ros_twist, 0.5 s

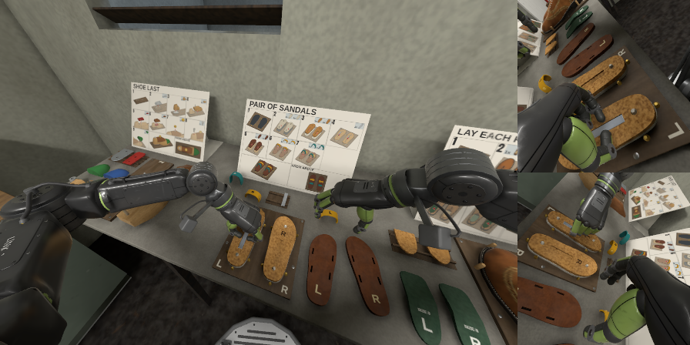R 348 -166 1033, 5 -1 -100, 45 89 2, 74, tips 15 2 124, 24 91 125, 6 91 126, -10 41 66, -22 40 59. L 340 62 921, -1 3 -100, 21 98 3, 6, tips 18 -31 106, 19 -59 107, 7 -44 65, -10 -41 58, -22 -41 52. Base. Head 4 42. Camera 105 6 1397, 73 6 -68, 8 -100 0

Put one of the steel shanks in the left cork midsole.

right_twist: {linear: {x: 0.000, y: 0.000, z: 0.000}, angular: {x: 0.00, y: 0.00, z: 0.00}}
right_gripper: {position: 0.074}
right_thumb: {thumb_x: 0.000, thumb_y: 0.000, thumb_z: 0.000}
right_index: {index_x: 0.000, index_y: 0.000, index_z: 0.000}
right_middle: {middle_x: 0.000, middle_y: 0.000, middle_z: 0.000}
right_ring: {ring_x: 0.000, ring_y: 0.000, ring_z: 0.000}
right_little: {little_x: 0.000, little_y: 0.000, little_z: 0.000}
left_twist: {linear: {x: 0.005, y: 0.018, z: 0.002}, angular: {x: 0.00, y: 0.00, z: 0.00}}
left_gripper: {position: 0.006}
left_thumb: {thumb_x: 0.000, thumb_y: -0.003, thumb_z: -0.001}
left_index: {index_x: -0.002, index_y: 0.000, index_z: 0.001}
left_middle: {middle_x: 0.000, middle_y: 0.000, middle_z: 0.000}
left_ring: {ring_x: 0.000, ring_y: 0.000, ring_z: 0.000}
left_little: {little_x: 0.000, little_y: 0.000, little_z: 0.000}
cmd_vel: {linear: {x: 0.000, y: 0.000}, angular: {z: 0.000}}
head: {pan: 0.00, tilt: 0.00}
